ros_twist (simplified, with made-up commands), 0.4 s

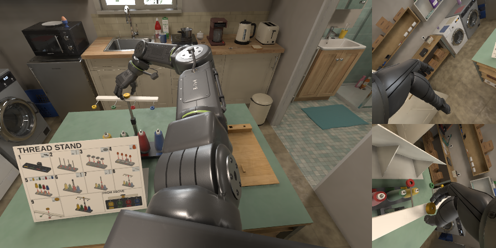R 427 -674 312, 25 -23 -94, 67 74 0, 34, tips 12 16 104, 20 63 106, 5 62 105, -8 34 55, -18 33 50. L 447 157 581, 0 0 -100, -100 0 0, 81, tips 13 10 103, 18 -89 104, 3 -90 105, -11 -90 102, -24 -88 86. Base. Head -80 42. Camera 67 -85 725, 13 -73 -67, -98 -17 0

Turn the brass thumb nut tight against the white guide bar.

right_twist: {linear: {x: 0.000, y: 0.000, z: 0.000}, angular: {x: 0.00, y: 0.00, z: 0.00}}
right_gripper: {position: 0.008}
right_thumb: {thumb_x: 0.001, thumb_y: 0.024, thumb_z: -0.003}
right_index: {index_x: -0.001, index_y: -0.017, index_z: -0.002}
right_middle: {middle_x: 0.000, middle_y: -0.017, middle_z: -0.002}
right_ring: {ring_x: 0.000, ring_y: 0.000, ring_z: 0.000}
right_little: {little_x: 0.000, little_y: 0.000, little_z: 0.000}
left_twist: {linear: {x: 0.000, y: 0.000, z: 0.000}, angular: {x: 0.00, y: 0.00, z: 0.00}}
left_gripper: {position: 0.081}
left_thumb: {thumb_x: 0.000, thumb_y: 0.000, thumb_z: 0.000}
left_index: {index_x: 0.000, index_y: 0.000, index_z: 0.000}
left_middle: {middle_x: 0.000, middle_y: 0.000, middle_z: 0.000}
left_ring: {ring_x: 0.000, ring_y: 0.000, ring_z: 0.000}
left_little: {little_x: 0.000, little_y: 0.000, little_z: 0.000}
cmd_vel: {linear: {x: 0.000, y: 0.000}, angular: {z: 0.000}}
head: {pan: 0.00, tilt: 0.00}
